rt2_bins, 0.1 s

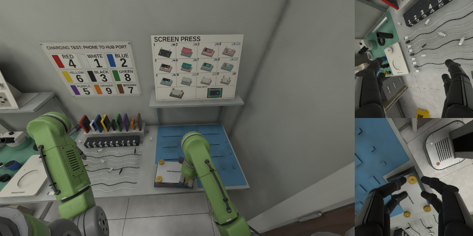R 375 -41 129, 5 0 -100, -92 40 -5, 29, tips 18 -23 147, 18 23 147, -18 23 147, -18 -23 146. L 418 505 223, 19 47 -86, -26 -82 -50, 126, tips 18 74 147, 18 -74 146, -18 -74 146, -18 74 147. Base. Camera 117 5 723, 74 3 -68, 4 -100 0

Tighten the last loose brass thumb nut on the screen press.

0 123 123 138 130 115 128 195 128 128 128 128 128 128 128 128 128 128 128 128 128 128 128 128 128 128 0 128 128 128 128 128 128 128 128 128 128 128 128 128 128 128
